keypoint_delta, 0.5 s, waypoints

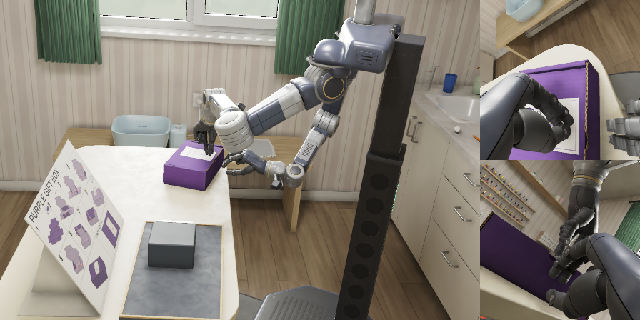R 20 869 1766, -84 50 19, -49 -86 12, 14, tips 15 32 125, 24 61 126, 6 61 125, -10 40 66, -22 39 59. L -49 817 1789, 5 98 -17, 30 -18 -94, 0, tips 14 -40 124, 23 -49 125, 6 -49 124, -10 -42 60, -22 -40 55. Base. Camera 1747, 3 43 90, 100 -7 0

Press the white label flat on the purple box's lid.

R500500500498496500502504499t500500500i500500500m500500500r500500499l500500500 L501507499499501502499501502t499497499i501500500m500501500r500500500l501500499 B500500500
